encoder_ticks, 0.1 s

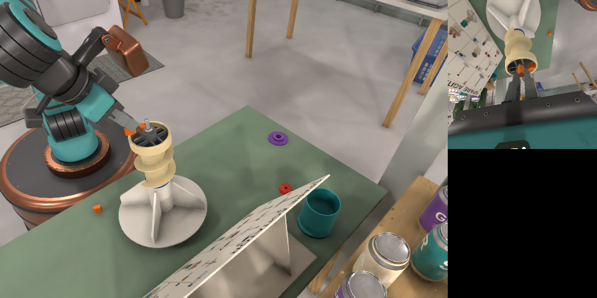R joints 26 6 88 32 92 -101, 690 -179 341, 15 52 -84, -96 27 0, 10. Base. Camera 1092 -475 724, -39 61 -69, 84 55 2
2348,2121,3044,2413,3097,898,10,0,0,2048

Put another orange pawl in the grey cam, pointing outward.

2338,2130,3033,2413,3110,883,8,0,0,2048
